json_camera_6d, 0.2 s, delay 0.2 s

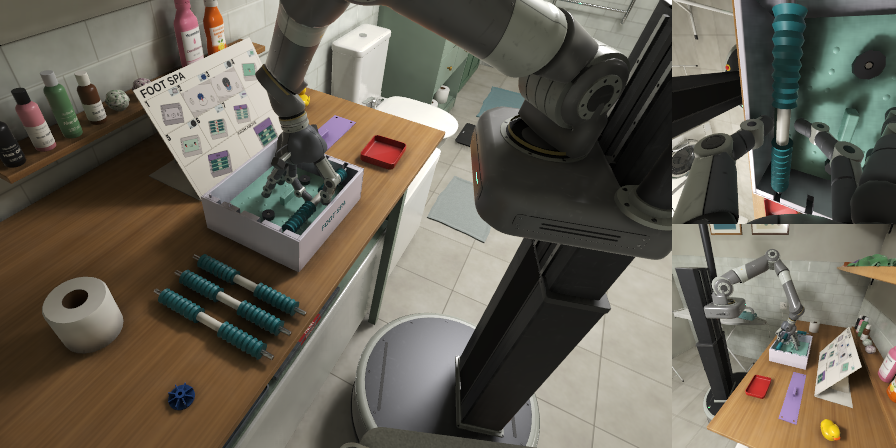R -48 -66 981, 21 80 56, -85 -13 52, 28, tips 0 -27 176, 30 125 157, 0 24 178, -30 124 157. Base. Camera 731, 6 -72 -69
{"arm": {"position": [-0.048, -0.066, 0.981], "rotation": [-0.488, 0.584, -0.649, -0.846, -0.135, 0.515], "gripper": 0.028, "thumb": [0.000, -0.027, 0.176], "index": [0.030, 0.125, 0.157], "middle": [0.000, 0.024, 0.178], "ring": [-0.030, 0.124, 0.157]}, "base": [0.000, 0.000, 0.000]}

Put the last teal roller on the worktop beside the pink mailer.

{"arm": {"position": [-0.048, -0.067, 0.981], "rotation": [-0.488, 0.584, -0.649, -0.846, -0.135, 0.515], "gripper": 0.000, "thumb": [0.000, -0.015, 0.175], "index": [0.030, 0.126, 0.156], "middle": [0.000, 0.010, 0.173], "ring": [-0.030, 0.126, 0.155]}, "base": [0.000, 0.000, 0.000]}
